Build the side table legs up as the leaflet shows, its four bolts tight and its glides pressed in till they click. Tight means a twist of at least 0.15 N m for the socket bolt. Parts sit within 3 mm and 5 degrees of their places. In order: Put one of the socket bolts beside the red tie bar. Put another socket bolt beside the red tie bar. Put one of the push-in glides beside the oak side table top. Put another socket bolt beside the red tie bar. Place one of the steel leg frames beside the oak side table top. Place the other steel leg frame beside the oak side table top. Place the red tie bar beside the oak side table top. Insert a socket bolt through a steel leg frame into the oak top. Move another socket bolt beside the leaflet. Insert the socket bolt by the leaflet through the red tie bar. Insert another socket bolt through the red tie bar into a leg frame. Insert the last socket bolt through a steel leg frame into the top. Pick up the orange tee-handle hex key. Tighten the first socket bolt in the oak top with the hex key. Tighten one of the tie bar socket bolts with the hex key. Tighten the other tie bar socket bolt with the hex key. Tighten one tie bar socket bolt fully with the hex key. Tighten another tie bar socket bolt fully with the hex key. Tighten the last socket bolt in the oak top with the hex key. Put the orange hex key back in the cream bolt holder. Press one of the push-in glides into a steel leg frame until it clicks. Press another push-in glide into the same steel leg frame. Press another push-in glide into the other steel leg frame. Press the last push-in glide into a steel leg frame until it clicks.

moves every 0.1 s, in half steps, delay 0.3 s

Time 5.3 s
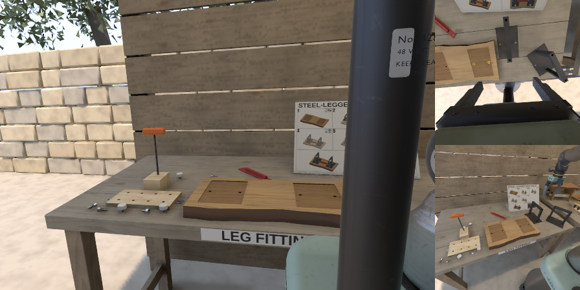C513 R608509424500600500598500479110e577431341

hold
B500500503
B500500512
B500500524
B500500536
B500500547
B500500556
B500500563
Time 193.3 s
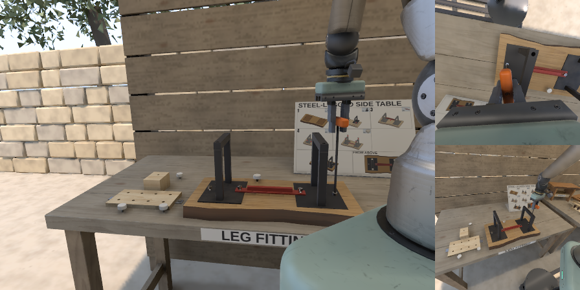C513 R579536429501600500400501495020e562420361

hold
R501494503500496500500
R501486507500490500500
R500478518500476500500
R502472530500458500500
R502468547500438500500
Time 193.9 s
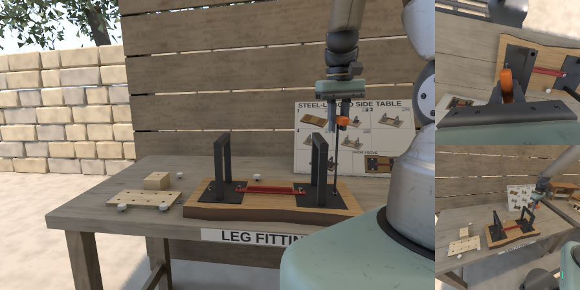C513 R579534430500600500400500492019e563420361

R503466558500420500500
R504466565500410500500
R505468566500404500500
R501472557500402500500
R498480546500402500500
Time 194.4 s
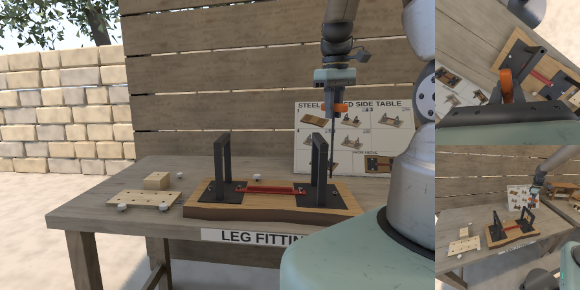C513 R579526442501600500420500440019e565422366

R492486532500404500500e523510517
R490492519500406500500
R488498510500406500500
R485502503499404502500
R485500503499402502500
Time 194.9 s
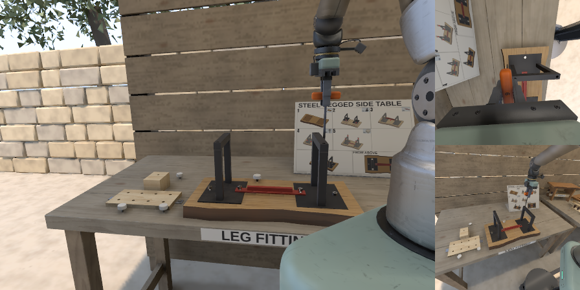C513 R578520455501600500501500400019e570425372

R485500503500402500500
R485500503500402500500
R485502503500402500500
R485502503500402500500
R483500502500402500500
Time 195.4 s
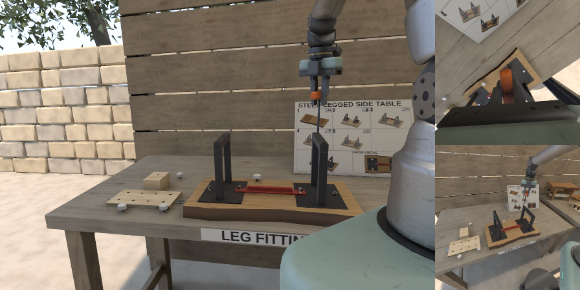C513 R574520456500600500581500442019e574426373

R483500502500402500500e520504504
R485500503500400500500e522506505
R485502503500402500500e520506506
R484502500500402500500
R484502496500402500500
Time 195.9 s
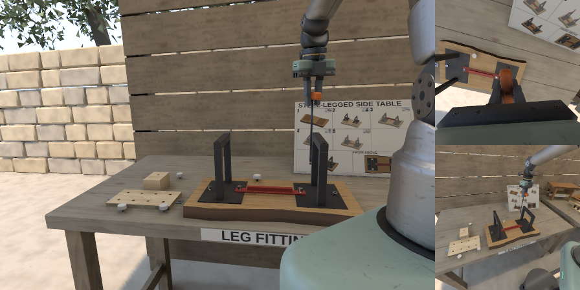C513 R570520457500600500595500532019e579427374

R485504490500402500500
R485506481500400500500
R485506474500400500500
R483508468498400499500
R484508466498402499500
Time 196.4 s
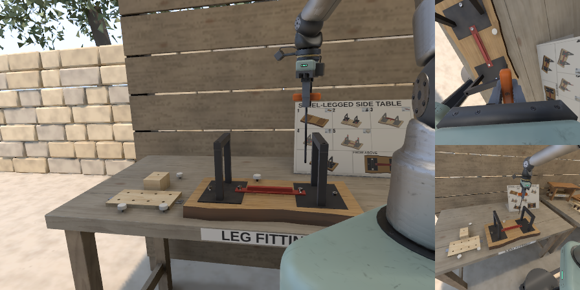C513 R565522455500600500528500596019e583427373

R484510466500404500500e523496483
R484508466500404500500e526496485
R485508465499402502500e523496487
R484510466499402502500e521498486
R484510466500402500500e522500489
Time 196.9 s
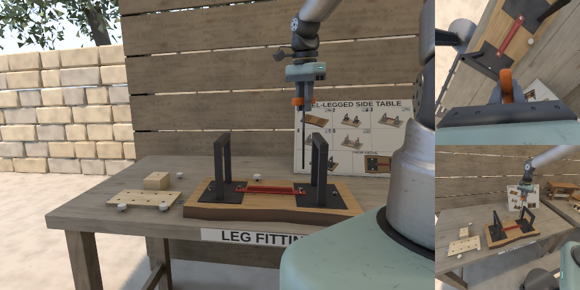C513 R561524446501600500438500579019e589426369

R486512467500406500500
R488516471500422500500
R491518479498440499500
R493520487497462501500
R497520494499480502500
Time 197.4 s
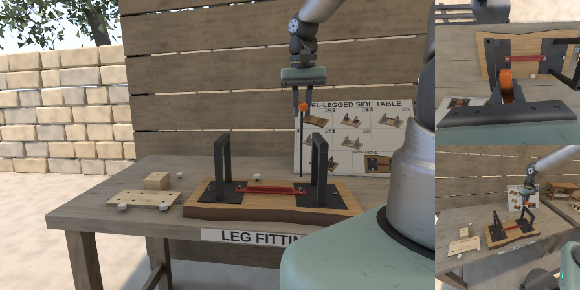C513 R557527437500600500400500498019e594426366

R499514497
R500508500
R500504500500500500500
hold
hold
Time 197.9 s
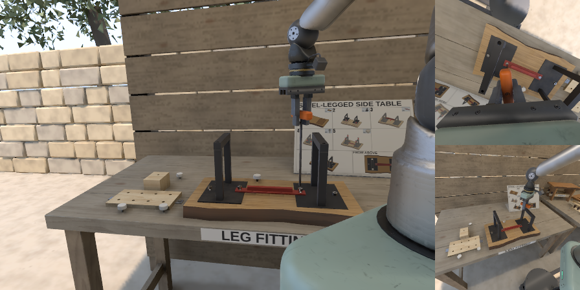C513 R556532434500600500404500473019e596428368

hold
R502502501
R503504499
R503508499
R501508498
R500506500
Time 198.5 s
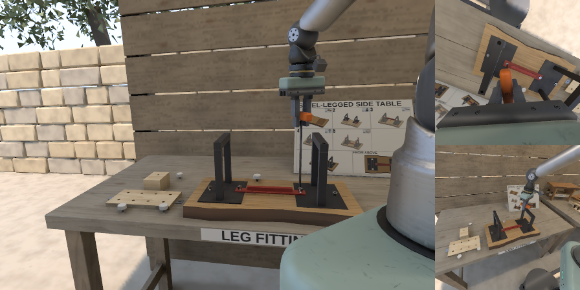C513 R556533434500600500404500473019e597428368

hold
hold
hold
R500502500501506498500
R500502500501532498500
R502502501500562500500
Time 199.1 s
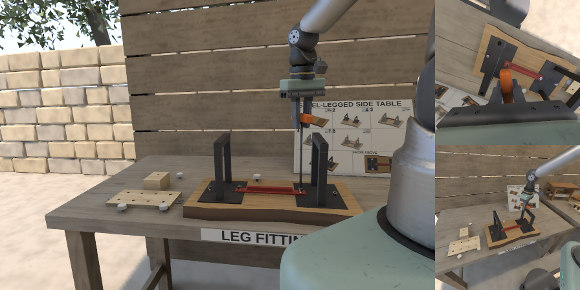C513 R556533434500600499404500473019e597428369

R502502501500574500500
R500502500501576498500
R500500500501578498500
R502500501501576498500
R502500501501576498500
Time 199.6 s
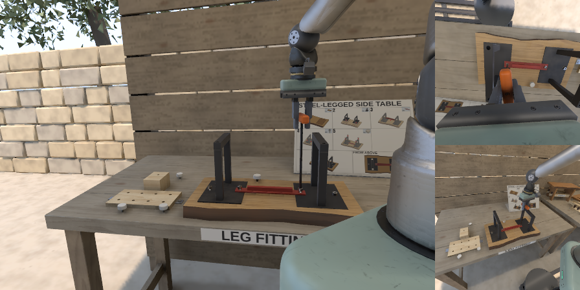C513 R556534434500600499402500519019e591425367

R502500501501572498500
R500502500501544498500
R500504500
hold
hold
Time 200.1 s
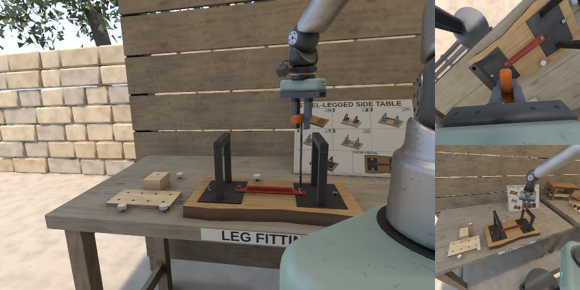C513 R556534434500600500437500578019e585423366

hold
R502500501501544498500
R502500501501590498500
R500500500501602498500
R500500500501602498500
